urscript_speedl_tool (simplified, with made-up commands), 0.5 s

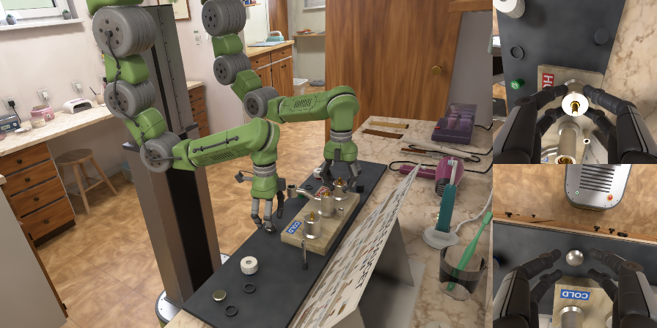R 10 540 753, 1 100 0, 42 -1 91, 41, tips 18 -28 146, 18 29 146, -18 28 146, -18 -28 146. L 231 511 856, 0 100 0, 89 0 -46, 21, tips 19 19 146, 18 -18 145, -18 -19 146, -18 19 146. Base. Camera 593, -4 43 90, 99 10 0

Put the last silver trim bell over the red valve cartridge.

right: speedl(in_tool([-0.002, -0.001, 0.042, 0.02, 0.01, 0.00]), a=5)
right: rq_move(205)
right: set_thumb([0.000, 0.015, 0.000])
right: set_index([0.000, -0.012, 0.000])
right: set_middle([0.000, -0.014, 0.000])
right: set_ring([0.000, 0.012, 0.000])
left: speedl(in_tool([0.002, 0.000, 0.000, 0.00, 0.00, 0.00]), a=5)
left: rq_move(179)
left: set_thumb([0.000, 0.024, 0.002])
left: set_index([0.000, -0.027, 0.003])
left: set_middle([0.000, -0.027, 0.003])
left: set_ring([0.000, 0.026, 0.003])
set_base([0.000, 0.000, 0.000])
